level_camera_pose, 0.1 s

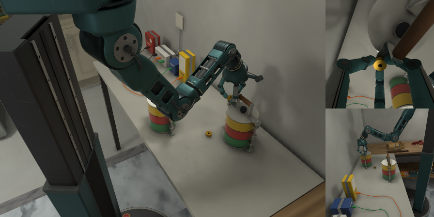R 260 678 835, 0 100 -1, -87 0 -49, 23, tips 0 -19 151, 17 10 151, -18 10 152. Base. Camera 860, -2 66 75, 100 4 0
R565670459500600499413500451023t500500500i500500500m500500500 B500500500

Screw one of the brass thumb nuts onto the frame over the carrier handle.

R565669458500600499405500470008t500502499i497498498m505497498
